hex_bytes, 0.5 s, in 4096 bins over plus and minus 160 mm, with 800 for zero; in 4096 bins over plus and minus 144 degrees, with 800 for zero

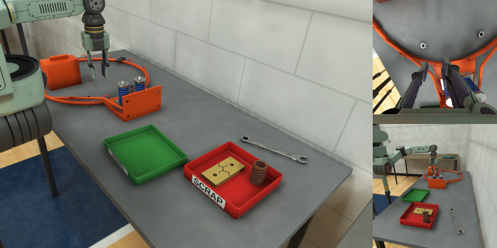R -294 421 977, 0 100 1, 86 0 51, 30. Base. Camera 536, 4 54 84, 100 -7 0

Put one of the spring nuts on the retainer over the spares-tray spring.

98063DA8E8027FF652BFB800800800
